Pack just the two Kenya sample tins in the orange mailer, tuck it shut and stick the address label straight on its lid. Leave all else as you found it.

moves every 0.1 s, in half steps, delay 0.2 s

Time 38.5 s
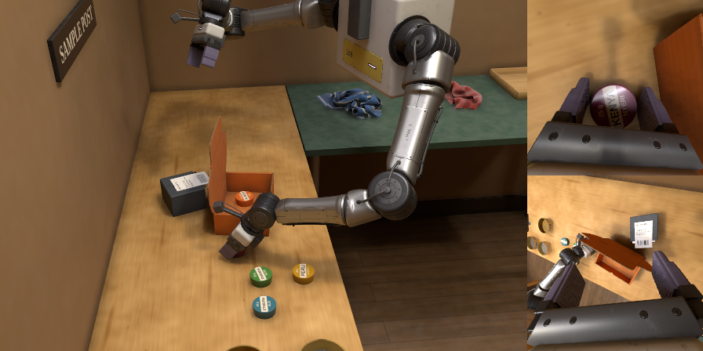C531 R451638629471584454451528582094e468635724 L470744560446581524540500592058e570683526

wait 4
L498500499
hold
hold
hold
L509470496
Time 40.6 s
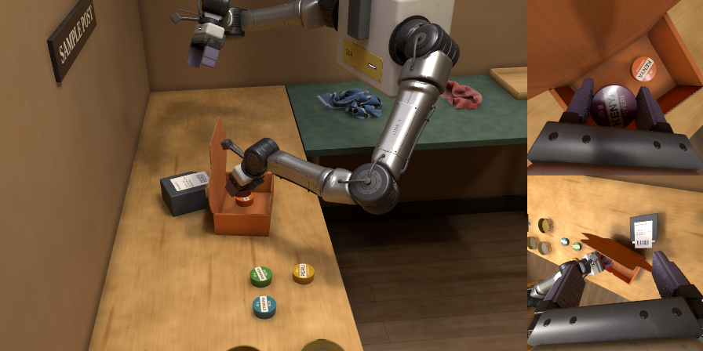C531 R451638630471584454451528582094e468635724 L476719600461581544576500565056e558680530

hold
L498528499
L498556499
L501572498
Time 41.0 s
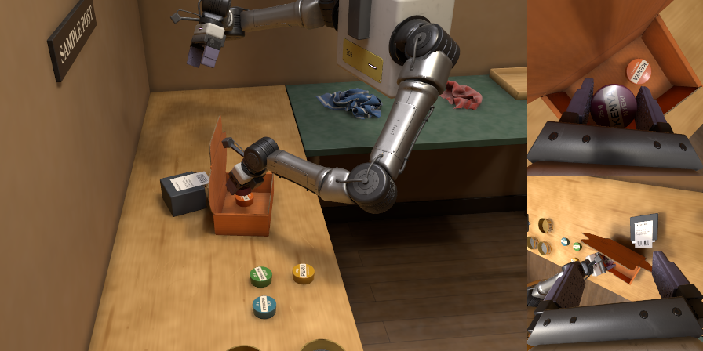C531 R451638629471584454451528582094e468635724 L476721600461581544576500565056e559680530

L500570500
L499560502
L499550502
L500540500
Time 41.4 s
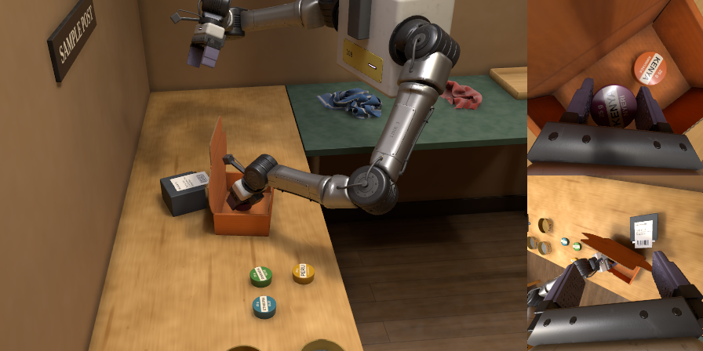C531 R451638629471584454451528582094e468635724 L476736600462581545576500565056e560684535

L500534500500500500515
L500520500
hold
hold
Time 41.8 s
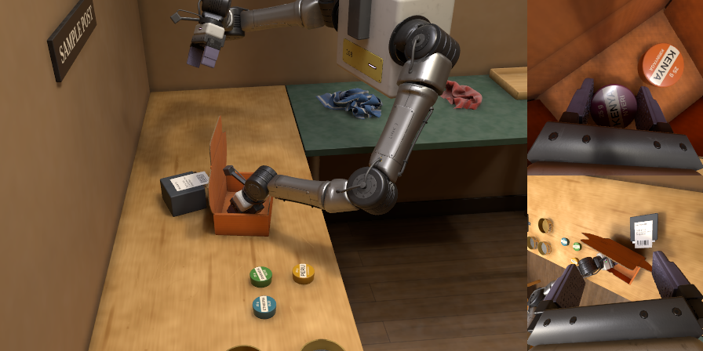C531 R451638629471584454451528582094e468635724 L475743600462581545576500565056e560686537

hold
hold
hold
hold
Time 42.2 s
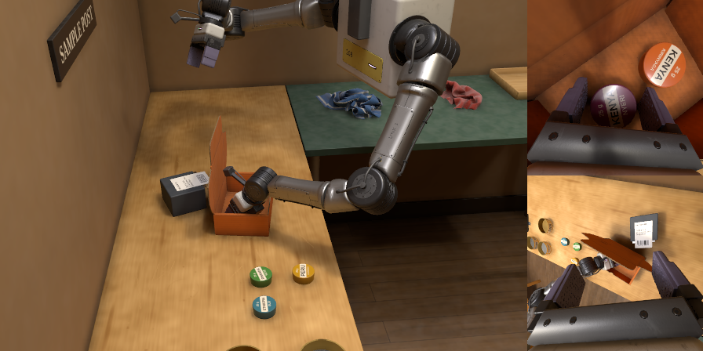C531 R451638629471584454451528582094e468635724 L475743601461581545576500565071e560686537

L501464498
L501428498
L500412496
R500502500498502499460 L501414498500500500468
R499510502497508494460 L501418503500502500500e486470475
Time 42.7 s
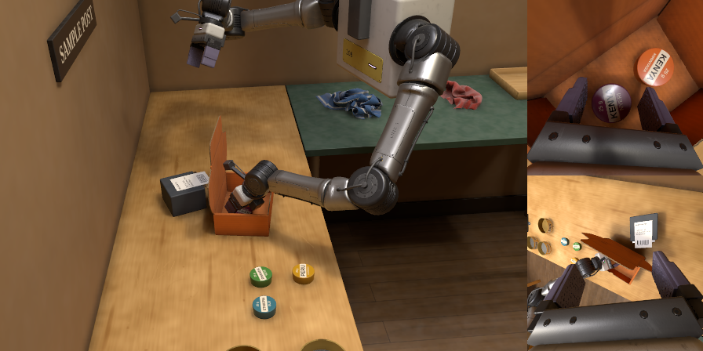C531 R451638629471584454451528582094e468635724 L476733600461581544576500565071e560683533

R496520503492518485460 L502422505497504501500
R495534502488530476500 L502426510496508503500
R495544504484538469460 L502432514495510504500
R496550507483542464460 L501434516495512504500
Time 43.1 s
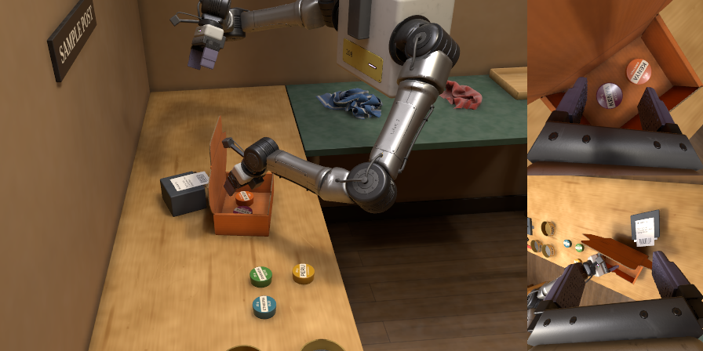C531 R451641630473584453461535585088e469639725 L476716601462581544577502564065e557677529

R496552507483542464466 L501434516495512504500
R495552509483542464500 L498434517495512504500
R495554509482542466500 L500434518494514503500
R496554512482542466500 L497434519494514503500
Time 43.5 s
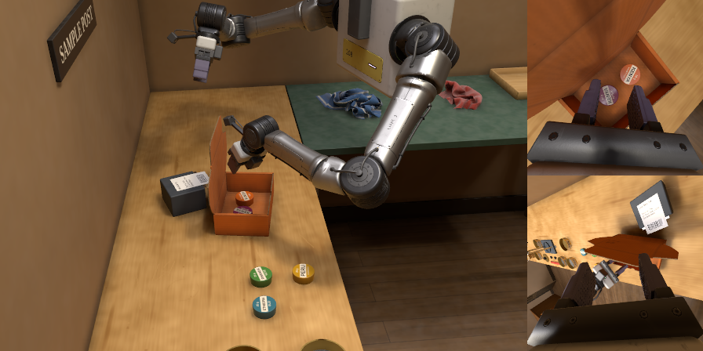C531 R450652631480584450499551586052e473646729 L476701604463581544582507557039e551672527

R496556512481540463500 L494434520494516503500
R496558512481540463500 L492438520492518503500
R497558514481540463500 L492438520490520502500
R498560517481540463500 L489442521491520500500
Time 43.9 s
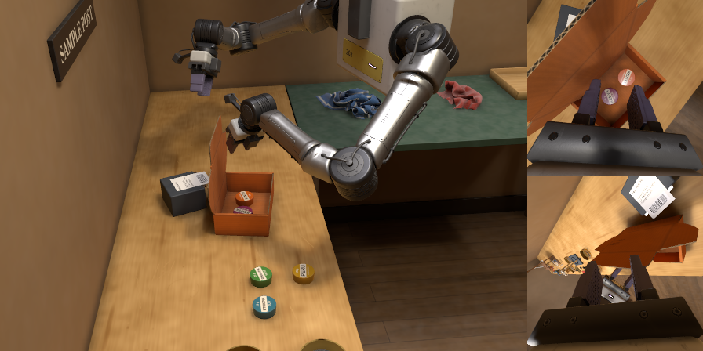C531 R449663633487581443539557572041e479654734 L475687608465583544587511547039e543665528

R498562517481540463500 L486448522490522497500
R498564517482538461500 L483454523490524497500
R497562519480536460500 L480460521489524494500
R499564520480536460500 L476470519490524493500
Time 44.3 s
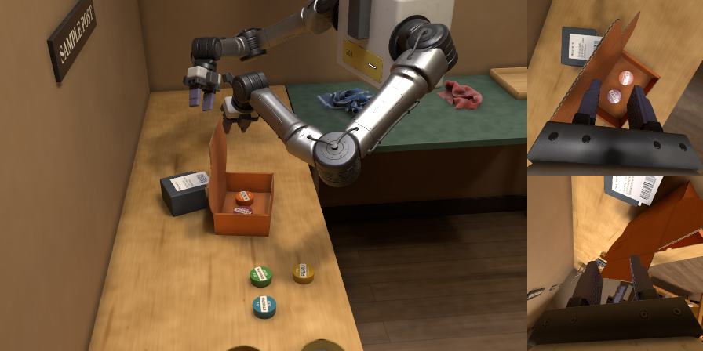C531 R449677637490576435573550548041e487661739 L473675613473586543594514532039e533656532

R500566522480536460500 L475478521490524493500
R500568522480536460500 L474486520489526490500
R499570524481534459500 L470494518489528487500
R499570524481534459500 L468500517490528486500
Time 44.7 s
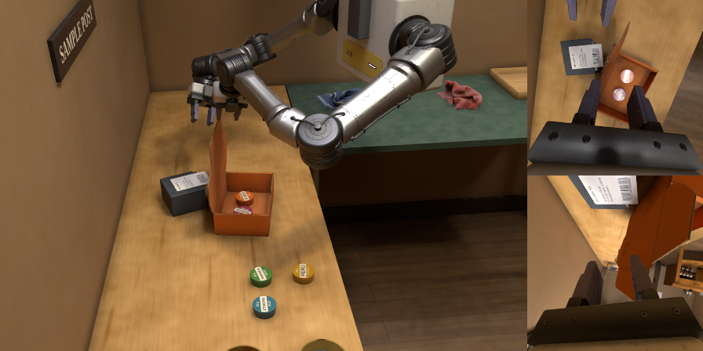C531 R448690641493568427594529519041e496668744 L468669617485590540599510513039e524648539

R499566524482532461500 L469504516491526486500
R501542516488520476500 L482504509496516491500
R502514505496506491500
hold
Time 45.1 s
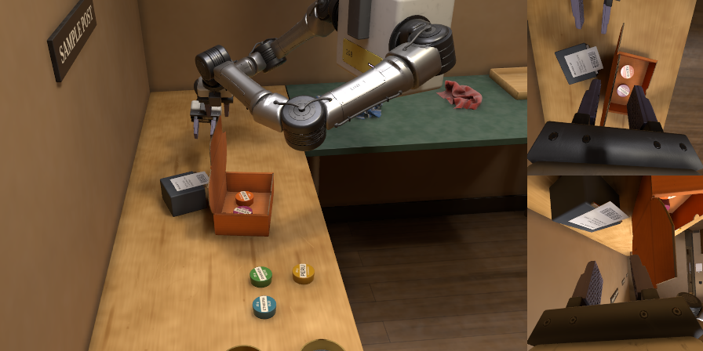C531 R448705646494559420600501493041e503673746 L462669621502594535600501493039e517643548

hold
R507500499 L501526507
R515500497 L501554512
R518500496 L502562513
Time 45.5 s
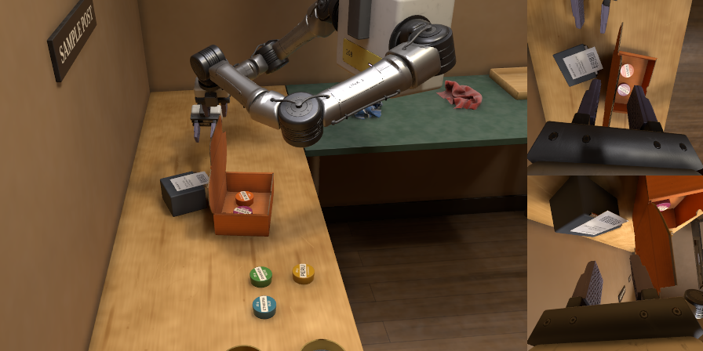C531 R448705646494559419600500492041e503673746 L461670620503594535600500492039e518644549

R517500498 L502556510
R515498497 L501548507
R515500497 L502538505
R510500498 L501522503
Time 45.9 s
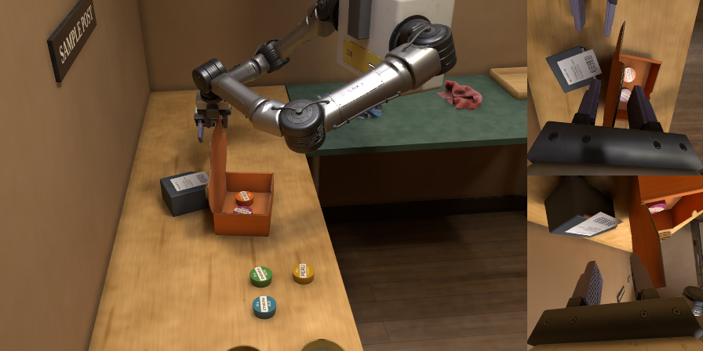C531 R452705646494559419600500493041e505673747 L462682623503594535600500492039e519650551

hold
hold
L500500500500500500461
L500500500
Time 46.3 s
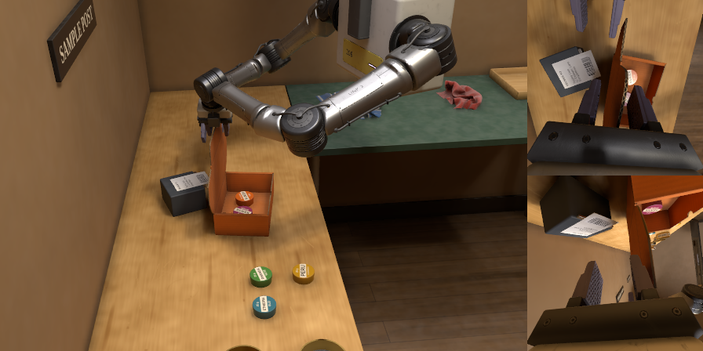C531 R453705645494559419600500493041e505673748 L462686624503594535600500492039e519651551

hold
hold
hold
hold
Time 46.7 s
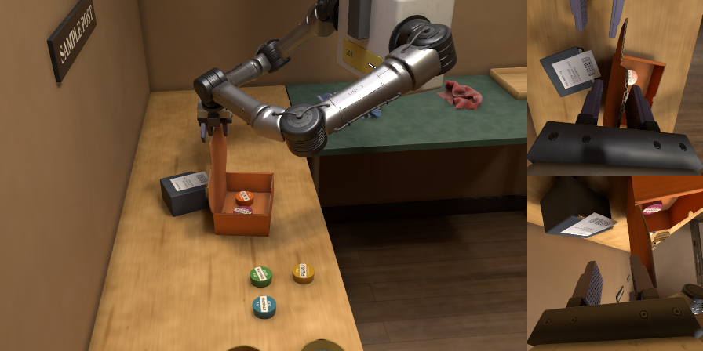C531 R453705645494559419600500493041e505673748 L462686624503594535600500492025e519651551

hold
hold
hold
hold
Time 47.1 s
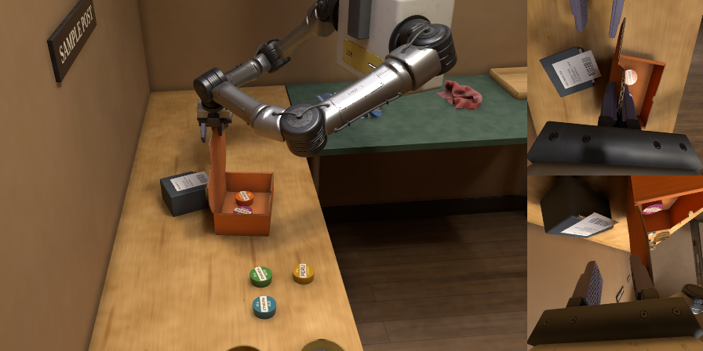C531 R453705645494559419600500493041e505673748 L462686624503594535600500492002e519651551

R523500499
R545500496
R556500488
R551500479
R544500467
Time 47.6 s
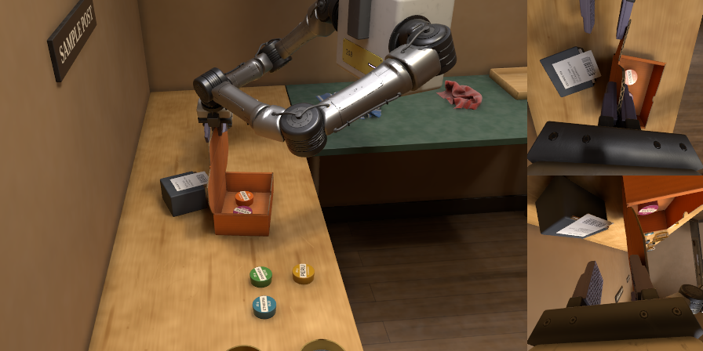C531 R459705645494559419600500492040e508673750 L462686624503594535600500491002e519651551

R537502456
R521502448
R506500445500500500460
R490500450500500500500 L497500501499498502500
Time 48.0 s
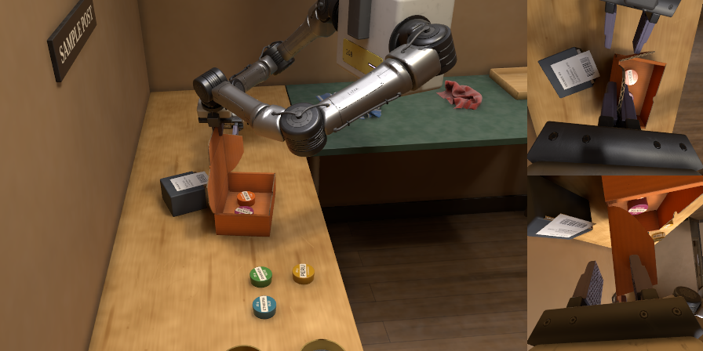C531 R467705638494559419600500492040e508678746 L462686624504594535600499491002e519651551

R483500459
R483498477 L501500503
R489498492
R493500496
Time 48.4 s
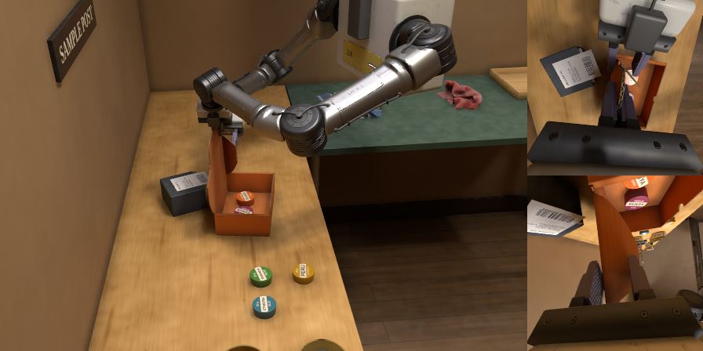C531 R465705628494559420600500493027e505681738 L462686623503594535600500492002e519651551

R496500495
R498500495
R496500495
hold
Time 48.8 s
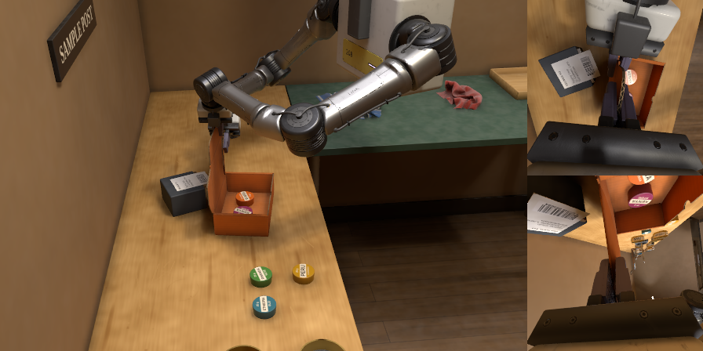C531 R463705628494559419600500493006e504681737 L462686623503594535600500491002e519651551

hold
hold
R499498493 L499498497
R498494486 L499496493
R497494476 L498496483
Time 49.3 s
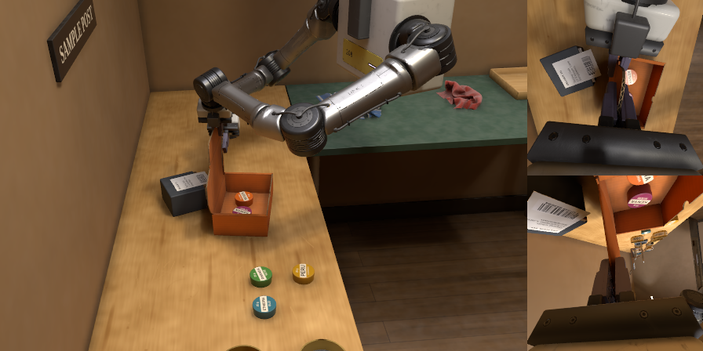C531 R463705628494559419600500493006e504681737 L462686623503594535600500492002e519651551

R496498469500500500500 L497498476500496500500
R496500464 L498500470
R497500462500500500500 L497500467
R497500462 L496500469502496501500
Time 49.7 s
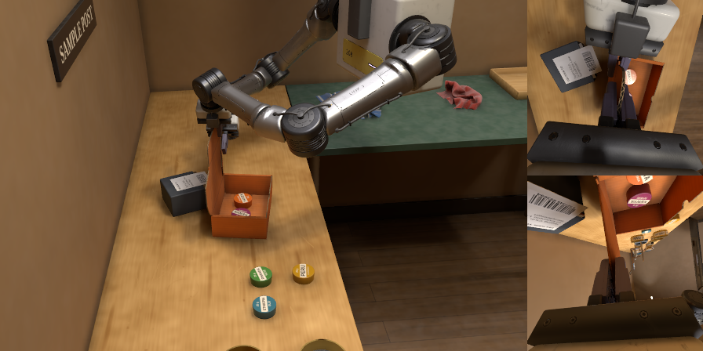C531 R462704623495559419600500494006e502683732 L461686619503594534600500493002e521650547

R495500466500500500500 L497500471
R498502474 L497502480
R498504483 L499504488
R500504491 L499504497
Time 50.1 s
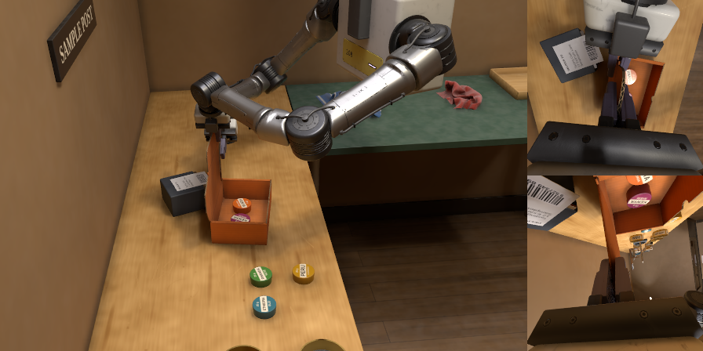C531 R461704616496559419600500495006e500685726 L461686612502594535600500494002e523650544

hold
hold
L500500500500500500500
hold
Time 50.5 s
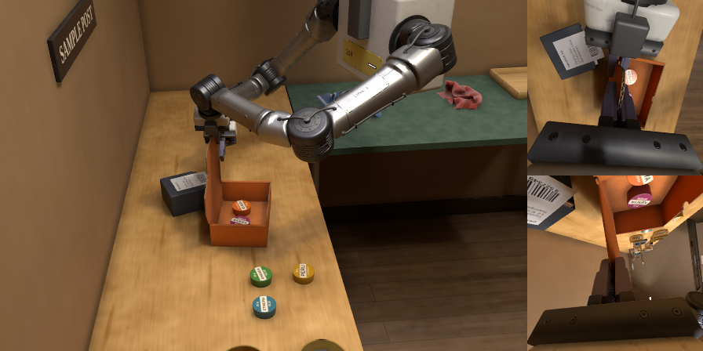C531 R461705615496559419600500495006e500685725 L460686610502594535600500494002e523650543

hold
hold
L500500500500500500500
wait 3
L500500500500500500524
hold
hold
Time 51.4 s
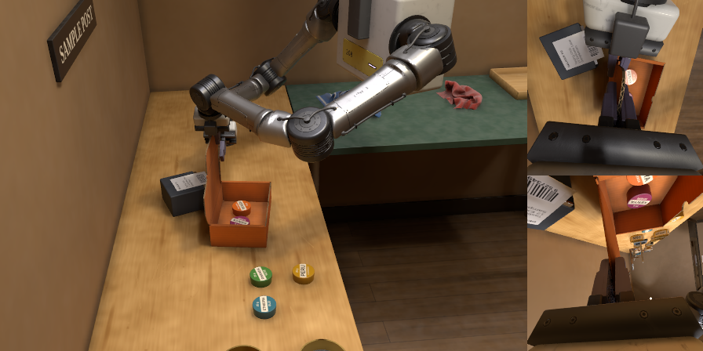C531 R461705615496559420600500495006e500685725 L461686610502594535600500493002e523650543

hold
hold
hold
hold
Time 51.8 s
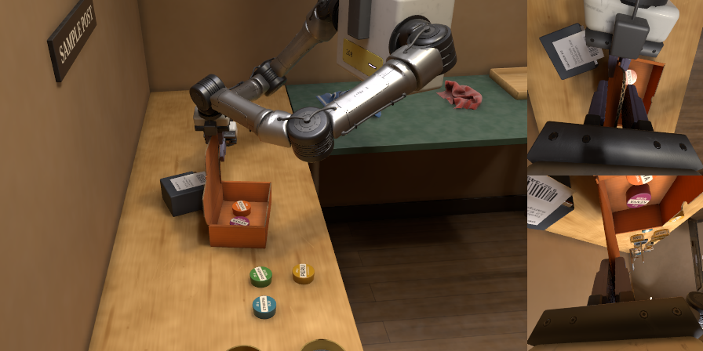C531 R461705615495559419600500494006e500685724 L461686610502594535600500493026e523650543

L499476488500496500500
L499440472
L493420453503496499500
L486424441504494497474
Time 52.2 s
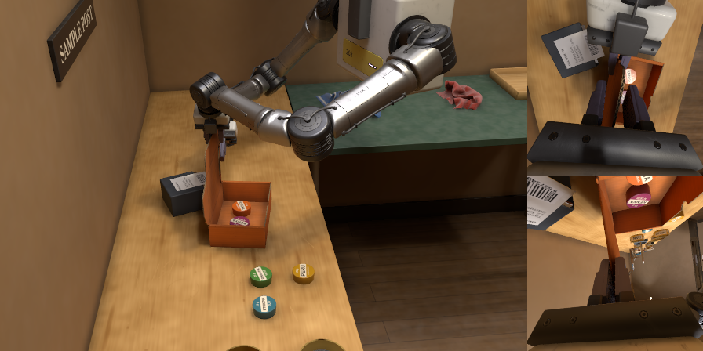C531 R462705615495559419600500494006e500685724 L461681608502594535600500494026e523647541

L472452424507486495500
L456484407512476490500
L450514397514470487500
L454536397508468484500
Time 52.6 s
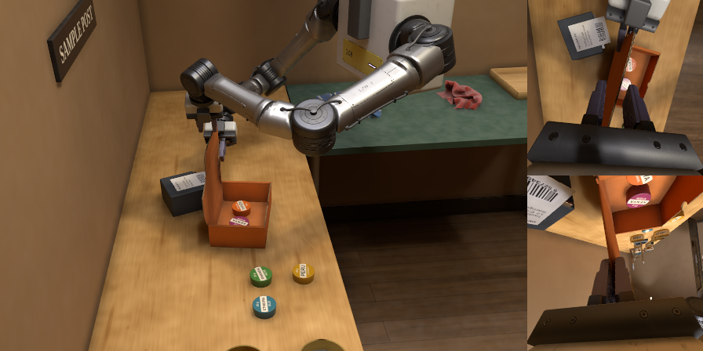C531 R461705615495559419600500494006e500685724 L455670592502592540600496505022e525641534

L462558399502468483500
L470576406497472480500
L481588416491474479500
L491596427488478480500
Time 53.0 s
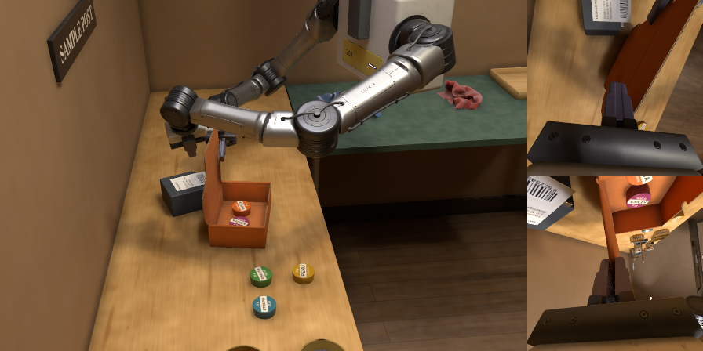C531 R461705615495559419600500494006e500685724 L446681570504590544595483527000e525642535

L509588448490484486500
L528572472495492493500
L542550484500494500500
L549530487508492506500
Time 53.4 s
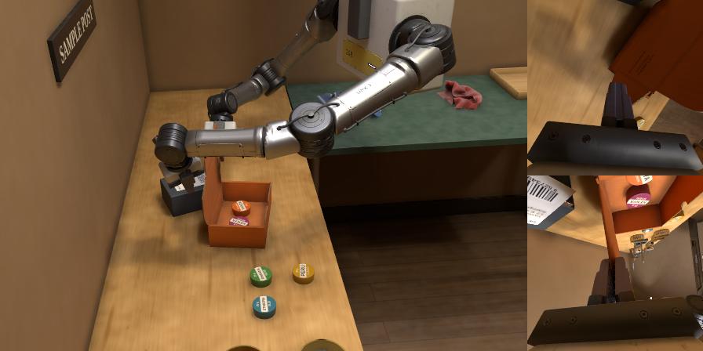C531 R461705615495559419600500494006e500685724 L448698559509591539589475539000e525646537

L551516488514490512500
L555512490519490515500
L556514500523488517500
L557520512527486517500
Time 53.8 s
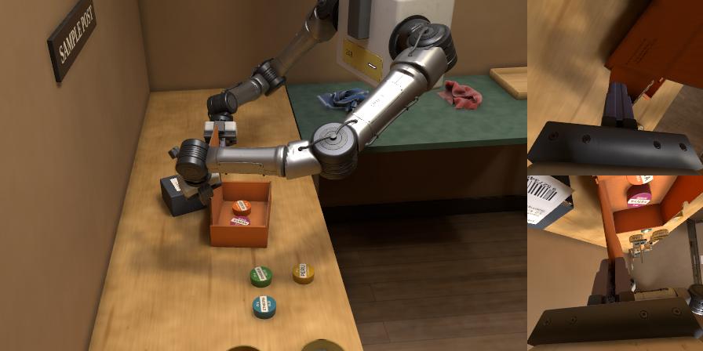C531 R462705614497559419600501496006e500685724 L458702557499588548588478543000e539654524

L549518528527484517500
R499500502499506502500 L539516538525486517500
R507502499501506512500 L536516535519490512500
R519504499502506526500 L535518520
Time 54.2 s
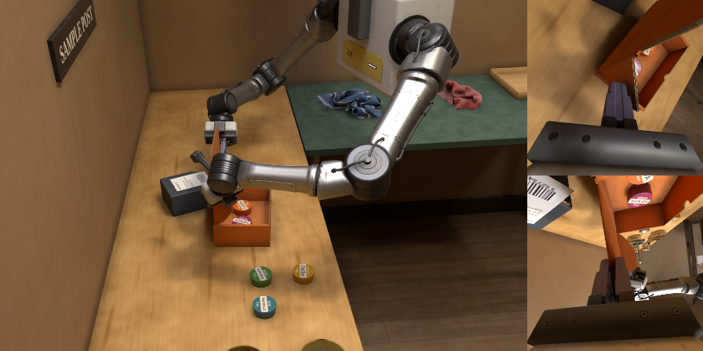C531 R462705615497559419600501497007e500685725 L467705560482576562585481549000e556663517

R527506496502506535500 L533520506
R529510497503506538500 L531522501502502501500
R529512497502504539500 L531524501
R529516497500504538500 L529526501
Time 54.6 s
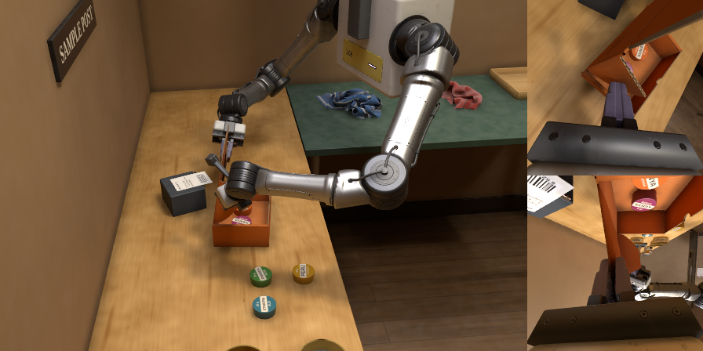C531 R467706614483557420597524496007e506688727 L475709562479573565585481550000e564667515

R529518497501502537500 L524528501
R529520497501502537500 L524530501499502497500
R527524496501502537500 L522530500
R527526496501502537500 L521530499
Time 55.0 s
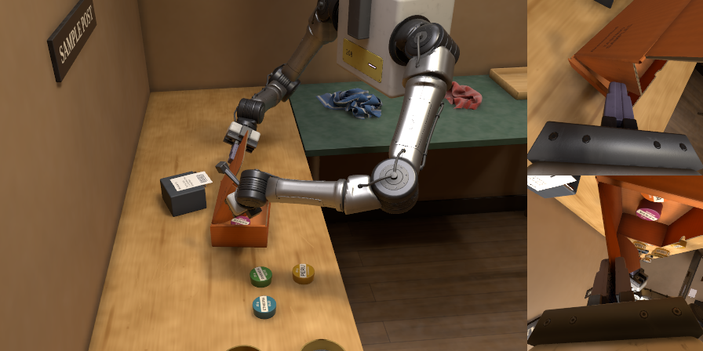C531 R473709614466551421586551496006e516693727 L480714562479573565585480549000e569669514

R524528497501502537500 L519532499
R522528496502502535500 L516532499
R520528497502500530500 L512520495
R515524497500500525500 L509502487
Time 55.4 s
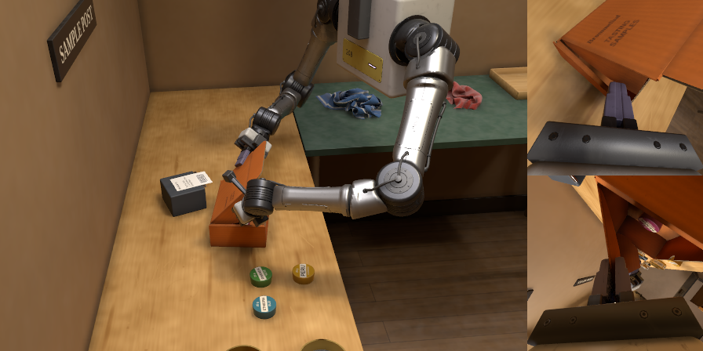C531 R478713614453541422569573497006e529699726 L484721562480573565585480549000e572671515

R511518497499500515500 L498470478496500498500
R505512498499500506500 L484438478492500494500
L468418497483500489500
L460416529473500482500
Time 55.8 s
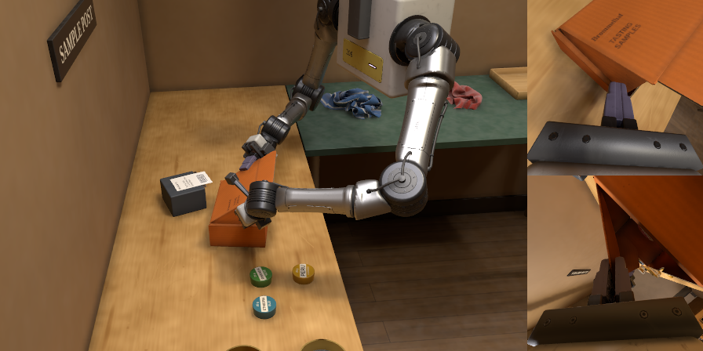C531 R481716614448535422558582498006e536701725 L484716558481575563585480549000e571668512

L467424564466500478500e414462518
L485438589466500478500
L506456605470500480500
L520470612473498483500
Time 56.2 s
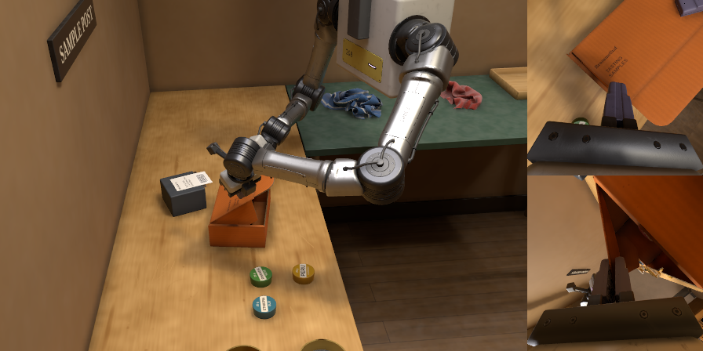C531 R480716613448535422558582497006e536701725 L478700570494589545582479554000e555660515

L533482614474498484500
L538488617478500486500
L541494616480500487500
L546498614481498488500
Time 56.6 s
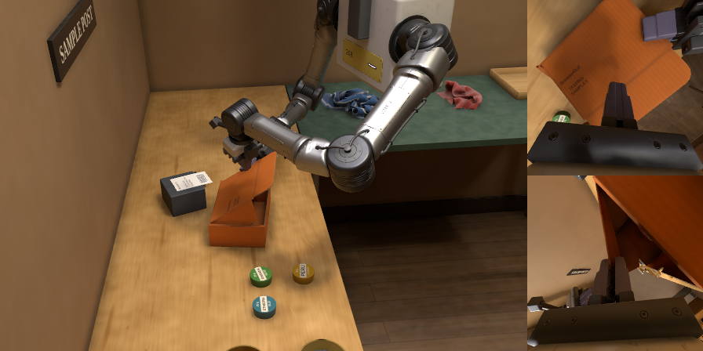C531 R480716613448534422558582497006e536701725 L484695594504596527579481558000e540658525

L535500584488498494500
L515498540495500497500
R501504498
hold
